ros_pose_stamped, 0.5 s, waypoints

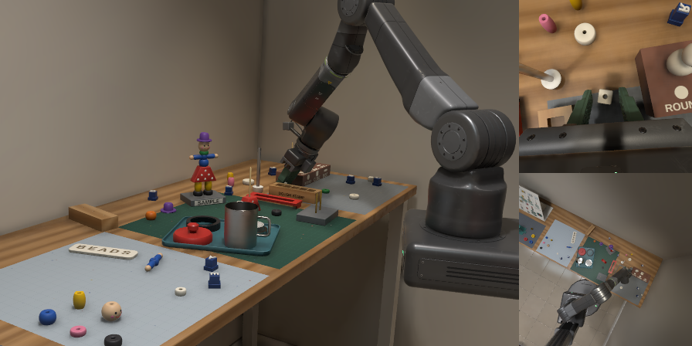R 507 -484 18, 48 -20 -86, -39 -92 0, 39. Base. Camera 222 1256 458, 20 -95 -23, -98 -21 4
pose: {position: {x: 0.5066, y: -0.4842, z: 0.0181}, orientation: {x: 0.944, y: -0.192, z: 0.263, w: 0.052}}
gripper: {position: 0.0392}
base: {forward: 0.0000, left: 0.0000, turn_left: 0.000}

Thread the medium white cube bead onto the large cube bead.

pose: {position: {x: 0.5070, y: -0.4841, z: 0.0181}, orientation: {x: 0.944, y: -0.192, z: 0.263, w: 0.052}}
gripper: {position: 0.0362}
base: {forward: 0.0000, left: -0.0005, turn_left: 0.000}
